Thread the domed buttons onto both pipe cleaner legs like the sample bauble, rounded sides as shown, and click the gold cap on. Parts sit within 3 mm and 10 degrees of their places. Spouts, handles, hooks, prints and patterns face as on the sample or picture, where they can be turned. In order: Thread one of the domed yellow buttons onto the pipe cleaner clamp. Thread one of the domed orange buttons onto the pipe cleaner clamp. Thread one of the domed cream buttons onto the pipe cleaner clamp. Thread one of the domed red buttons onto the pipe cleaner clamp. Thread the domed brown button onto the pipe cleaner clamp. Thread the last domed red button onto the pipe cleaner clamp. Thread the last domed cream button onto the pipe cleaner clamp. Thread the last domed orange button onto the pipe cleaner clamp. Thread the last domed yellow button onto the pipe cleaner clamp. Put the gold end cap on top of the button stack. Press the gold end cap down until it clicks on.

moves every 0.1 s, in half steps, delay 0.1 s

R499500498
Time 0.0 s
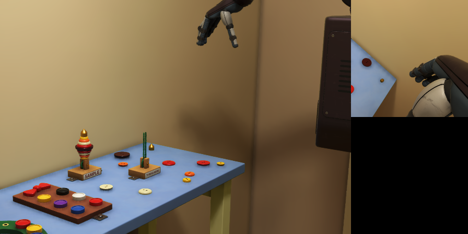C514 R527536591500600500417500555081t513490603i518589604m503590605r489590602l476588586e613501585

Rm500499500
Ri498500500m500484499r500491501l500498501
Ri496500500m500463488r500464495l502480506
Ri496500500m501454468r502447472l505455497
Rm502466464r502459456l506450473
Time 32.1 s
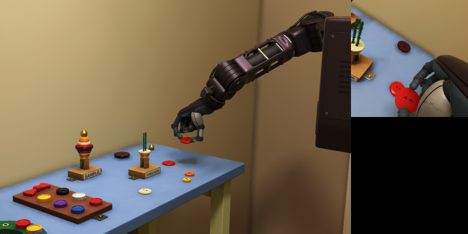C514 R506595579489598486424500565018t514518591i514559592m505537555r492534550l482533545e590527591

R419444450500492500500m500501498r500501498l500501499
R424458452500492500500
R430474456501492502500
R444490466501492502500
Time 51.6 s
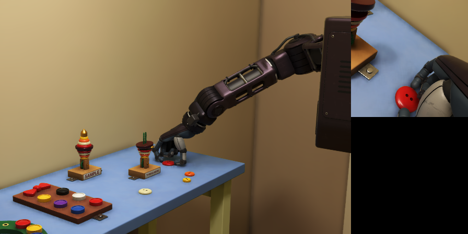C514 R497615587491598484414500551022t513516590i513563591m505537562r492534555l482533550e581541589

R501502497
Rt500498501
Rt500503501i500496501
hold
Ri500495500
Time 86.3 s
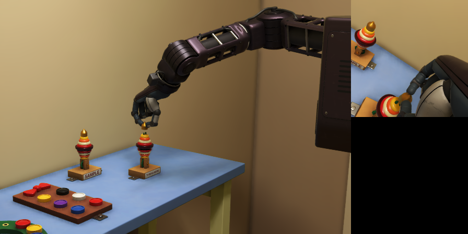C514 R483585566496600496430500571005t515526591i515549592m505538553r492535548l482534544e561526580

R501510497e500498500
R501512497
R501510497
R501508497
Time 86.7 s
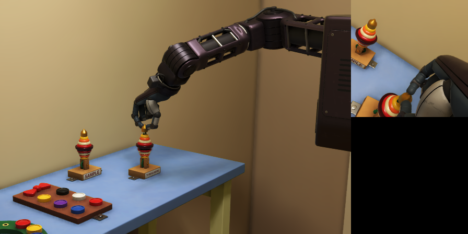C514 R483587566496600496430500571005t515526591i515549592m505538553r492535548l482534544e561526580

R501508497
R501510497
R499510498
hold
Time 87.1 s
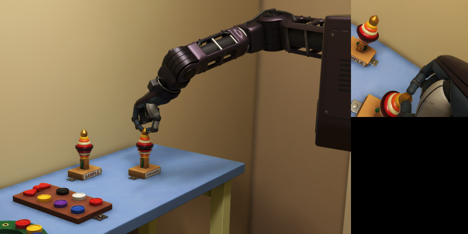C514 R483589566496600496430500571005t515526591i515549592m505538553r492535548l482534544e560527580

hold
R501506497
hold
Rt501508497i501493497r499501499l500501499
Rt502515493i503487493m500500502r500501500l500501500
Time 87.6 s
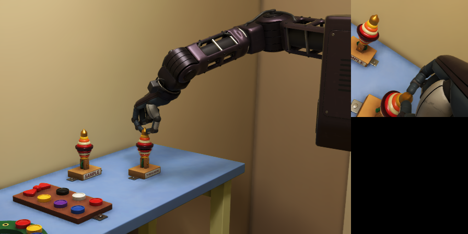C514 R483589566496600496430500571005t515526590i515549591m505538553r492535548l482534544e560527580

R501508497t503522487i504481487
R501510497t503523486i505480485m500500501
Rm500500499r500501499
R501514497i505479485l500500499
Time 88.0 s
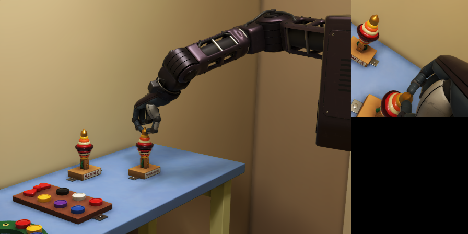C514 R483589566496600497430499571005t514526590i515549591m505538554r492536548l482535544e560527580

R501520497
R502524499
R502528499
R501530497
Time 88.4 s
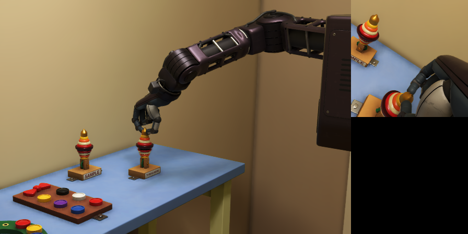C514 R483589566495600497430499571005t514526590i515549591m505538553r492536547l482535543e560528580

R501532497
hold
R499528498
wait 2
R499532498
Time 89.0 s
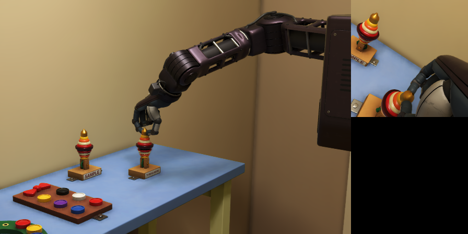C514 R483590566495600497430499571005t514526590i515549590m505538553r492536547l482535543e560529580

R499534498
hold
R499534498
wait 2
R499520498
R499508498
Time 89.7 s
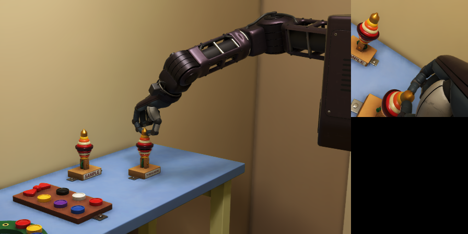C514 R483590566495600497430499571005t514526589i515550590m505538553r492536547l482535543e560529580

R499506496
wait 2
Rt501513494i502489494
R500506496t500500499i500499500
R501496497t500498500i500502500
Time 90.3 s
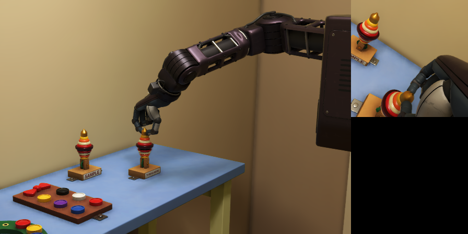C514 R483590566496600496430500571005t514526590i515549591m505538553r492536547l482535543e560528580

R499486498t500496500i500503500
R499486498
hold
Rt500501500i499502500m500499504r500500502l501498502
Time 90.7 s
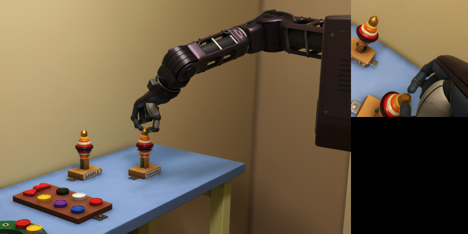C514 R483588566496600496430500571010t514522590i515552591m505538553r492536547l482535543e561527580

Rm500499506r500498505l501498505
Rm500499506r500499503l500499503
Rm500500505r500498504l500500502
Rt500505501i500496501m500500504r500499505l500500504
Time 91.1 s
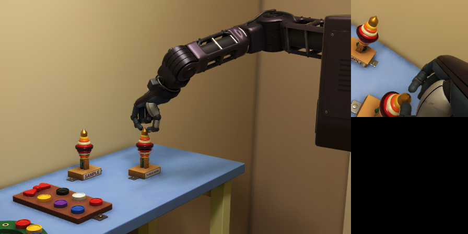C514 R483588566496600496430500571009t514524590i515554591m505536559r492535551l482533546e561527580

hold
Ri501495500
Rt501498500i501495500
hold
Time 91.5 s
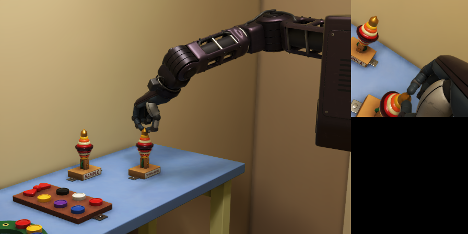C514 R483588566496600496430500571004t514527591i515550592m505536563r492534556l482533550e561527580

Rt500501498i500498498m500500499r500500499l500500499
Rt500505497i500497497m500500497r500500497l500500498
Rl501500498
Rt501506498i501495498m500500497r500500498l501500498
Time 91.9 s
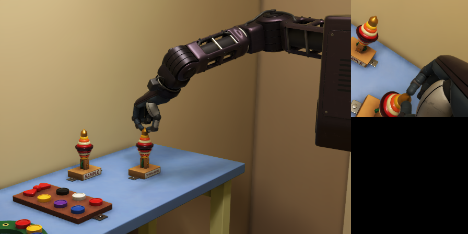C514 R483588566496600496430500571004t514526590i515549592m506536561r492534554l482533549e561527580

R501500497m500500497r500500498l501500498
R501502497r500500498
R501504497i501494497m500500497r500500498l500500498
R501506497
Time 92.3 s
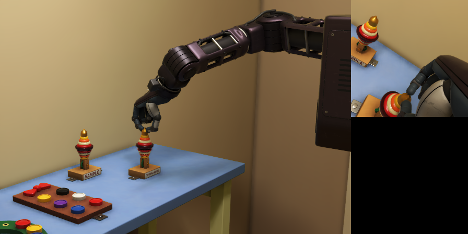C514 R483588566496600496430500571004t515526590i515549592m506536556r492534551l482533546e561527580

Rt500505498m500500497r500500498l500500498
hold
Rm500501498r499500498l500501498
hold
Rt501508497i502492496r500501499
R501506497t501515493i503486491m500500501r500502500l500501500
R501508497t503522488i505480485
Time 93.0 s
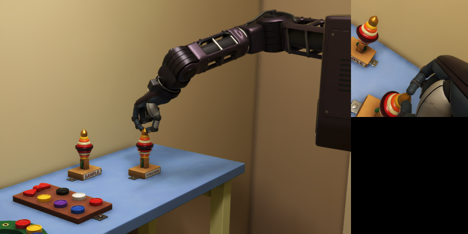C514 R483588566496600496430500571005t515526590i516549592m506537553r492534548l482534543e561528580

Rt502523487i504479484m500501500r500501499
R499510498t503523487e497496497
R499514498m500500499l500501499e494500496
R501520497
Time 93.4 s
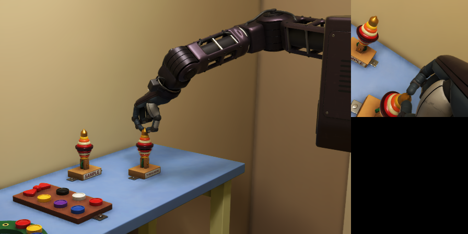C514 R483588566496600496430500571005t514526590i515549592m506538554r492536548l482535544e561527580

R499524498
R499530498
R499532498
R499536498
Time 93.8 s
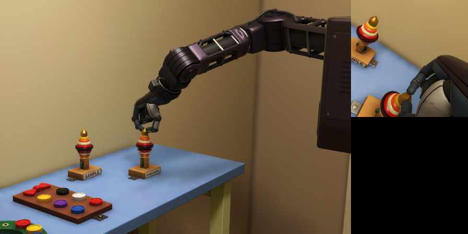C514 R483589566495600497430499571005t514526590i515549591m506538553r492536547l482536543e560527580

hold
hold
Rt506519490i504480488
R500516494
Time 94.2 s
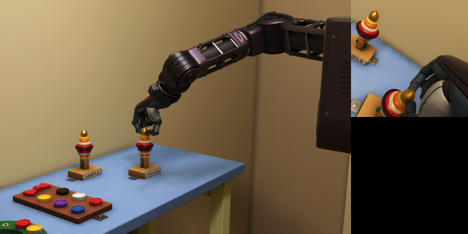C514 R483591566495600497430499571001t510529587i516548590m506538553r492536547l482536543e560529580

hold
R500510494
R500506494
R500504494
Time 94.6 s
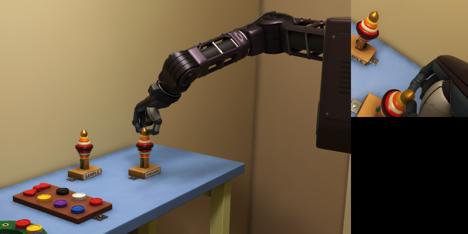C514 R483591567496600497430499571000t510532587i516545589m506538553r492536547l482536543e561528580

R498500490t508518490i504482488
Rt507514492i504484489
Rt507515492i504483489
R501498485t507515490i504482487
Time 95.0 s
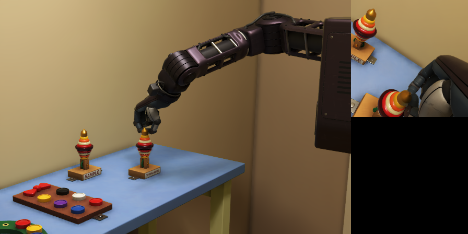C514 R483591568496600496430500572000t510538587i517541589m506537553r492536547l482536543e561528580

Rt508517488i505481485
hold
R502500493t505506502i501490500m500500502r500500501l500500501
R502494499t500479517i496521517m500500504r500499503l501498504
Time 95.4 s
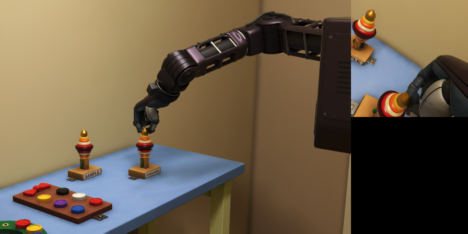C514 R483591568496600496430500571000t510542588i517539591m506537553r492536547l482536543e561528580

R503490501t505450516i495546514m500499508r500499505l501497505
R502492499t503452511i497550508r500499504l501498505
R499482496t504463498m500500505
R499472492t501485497i501509498r500500502l500500502
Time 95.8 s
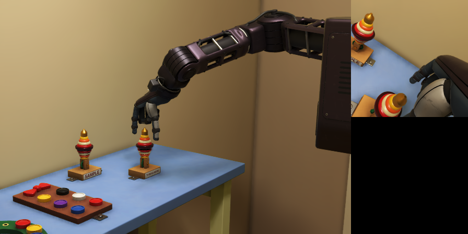C514 R483588568496600496430500571050t512498605i512585605m506536561r492534552l482533548e561527581

R501470485t500495499
R499472481r500500502l500500501
R500478483
R500486489
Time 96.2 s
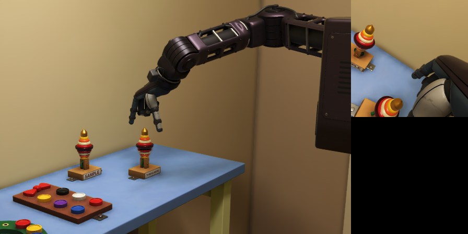C514 R483582565496600496430500571062t512489603i513589604m506537562r492534554l482533550e561524580

R500492494r500499501
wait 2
R501500497
hold
Ri501500500m499500503
Ri503500500m499503518
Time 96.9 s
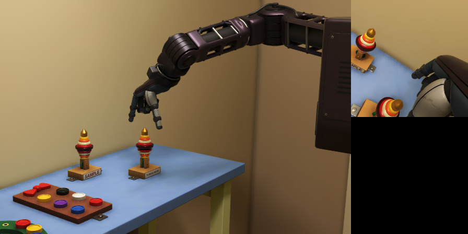C514 R483581565496600496430500571061t512489603i513589604m506537562r492533556l482533550e561523580

Ri505501500m499522536
Ri505502500m500543537
Rm501546521
hold
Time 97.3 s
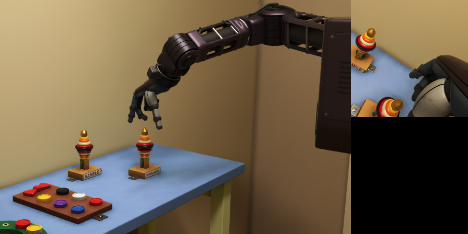C514 R483581565496600496430500571076t512489603i519588605m504567604r492533556l482533550e561524580

Rm501515500
Ri501500500
Rt500505501i501493501m500495500
Rm500495500
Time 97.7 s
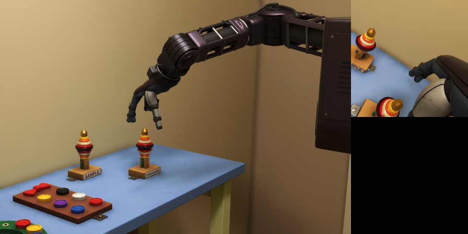C514 R483581565496600496430500571081t512489603i519589604m505589605r492533556l482533550e561524580

Rt500508501i500494501m500495500
R502500499t500506500i500495500m500495500
Rt500505500
Rt500505500i500497500m500495500
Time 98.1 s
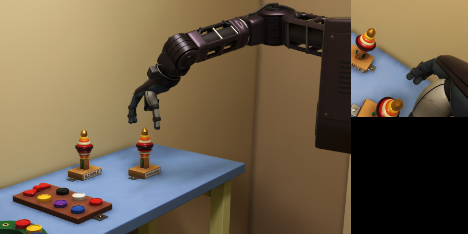C514 R483581565496600496430500571069t512499604i520579606m505581605r492533556l482533550e561524580

Rt500506500i500496500m500495500
Rt500505500i500496500m500495500
Rt500505500i500496500m500495500
Rt500505500i500496500m500495500
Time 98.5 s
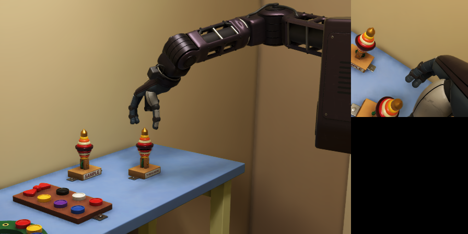C514 R483581565496600496430500571058t512505604i520574606m505575605r492533556l482533550e561524580

Rt500505500i500496500m500495500
Rt500504500i500496500m500495500
Rt500504500i500496500m500495500
Rt500504500i500495500m500495500
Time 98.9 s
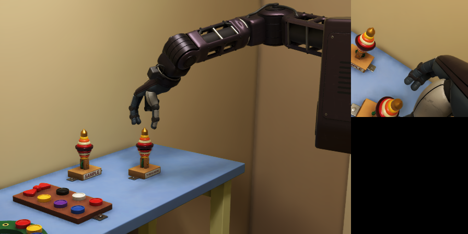C514 R483581565496600496430500571048t512510604i520570606m505570605r492533556l482533550e561524580

Rt500504500i500495500m500495500
Rt500504500i500495500m500495500
Rt500504500i500494500m500495500
Rt500504500i500494500m500495500
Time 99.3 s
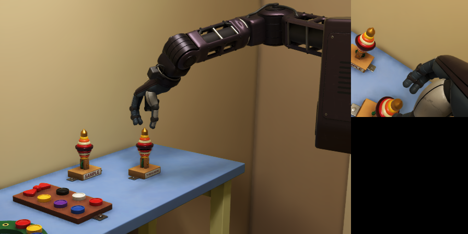C514 R483581565496600496430500571035t512515604i520563606m505562605r492533556l482533550e561524580

Rt500504500i500494500m500495500
Rt500504500i500494500m500495500
Rt500504500i500494500m500495500
Rt500504500i500494500m500495500
